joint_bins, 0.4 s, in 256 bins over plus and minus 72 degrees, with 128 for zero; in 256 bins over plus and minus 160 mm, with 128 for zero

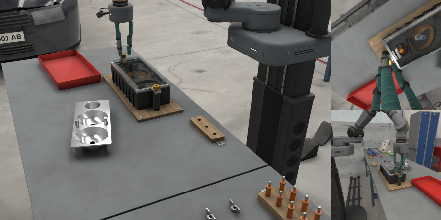R joints 30 18 44 93 -13 50 106, 470 -384 124, 1 0 -100, -22 98 0, 37. Torso joints 867. Base. Camera 946 1074 667, -37 -80 -48, -91 42 0

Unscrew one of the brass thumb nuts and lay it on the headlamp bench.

121 137 131 126 128 128 172 32 128 128 128 128
